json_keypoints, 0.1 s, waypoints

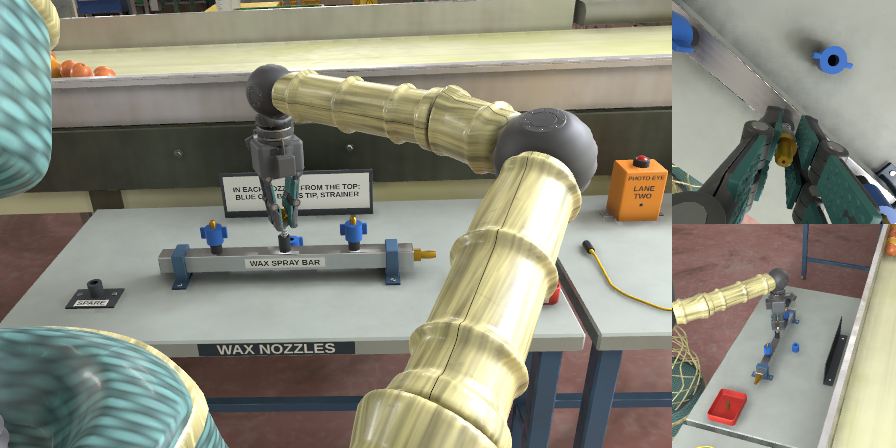R 791 41 127, -1 1 -100, 58 -81 -1, 15. Camera -160 -287 623, 86 21 -46, 21 -98 -5
{"arm": {"points": [792.6, 40.1, 247.0, 780.8, 55.2, 127.3, 801.0, 27.0, 126.7]}}

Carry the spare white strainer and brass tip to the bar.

{"arm": {"points": [792.4, 39.8, 244.0, 784.3, 48.8, 124.2, 795.9, 32.5, 123.8]}}
